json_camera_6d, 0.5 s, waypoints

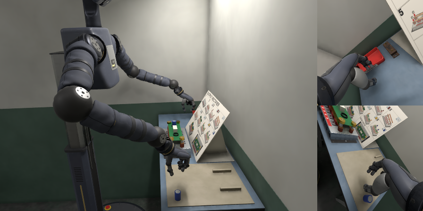R 74 268 871, 4 95 32, 81 -22 55, 37, tips 14 21 124, 24 73 125, 6 73 125, -10 40 66, -21 39 60. L 220 32 1577, 4 94 33, -100 4 0, 32, tips 15 -23 124, 24 -70 125, 6 -70 125, -10 -41 66, -21 -39 59. Base. Camera 1475, -4 -95 -32
{"right": {"position": [0.074, 0.268, 0.871], "rotation": [-0.591, -0.236, 0.772, 0.806, -0.219, 0.550], "gripper": 0.037, "thumb": [0.014, 0.021, 0.124], "index": [0.024, 0.073, 0.125], "middle": [0.006, 0.073, 0.125], "ring": [-0.010, 0.040, 0.066], "little": [-0.021, 0.039, 0.060]}, "left": {"position": [0.220, 0.032, 1.577], "rotation": [0.010, 0.327, -0.945, -0.999, 0.043, 0.004], "gripper": 0.032, "thumb": [0.015, -0.023, 0.124], "index": [0.024, -0.070, 0.125], "middle": [0.006, -0.070, 0.125], "ring": [-0.010, -0.041, 0.066], "little": [-0.021, -0.039, 0.059]}, "base": [0.000, 0.000, 0.000]}

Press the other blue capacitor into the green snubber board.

{"right": {"position": [0.072, 0.312, 0.813], "rotation": [-0.359, -0.284, 0.889, 0.932, -0.148, 0.329], "gripper": 0.037, "thumb": [0.014, 0.022, 0.124], "index": [0.024, 0.073, 0.126], "middle": [0.006, 0.072, 0.125], "ring": [-0.010, 0.040, 0.066], "little": [-0.021, 0.039, 0.060]}, "left": {"position": [0.220, 0.032, 1.577], "rotation": [0.010, 0.327, -0.945, -0.999, 0.043, 0.004], "gripper": 0.032, "thumb": [0.016, -0.023, 0.124], "index": [0.024, -0.071, 0.125], "middle": [0.006, -0.070, 0.125], "ring": [-0.010, -0.041, 0.066], "little": [-0.021, -0.039, 0.059]}, "base": [0.000, 0.000, 0.000]}
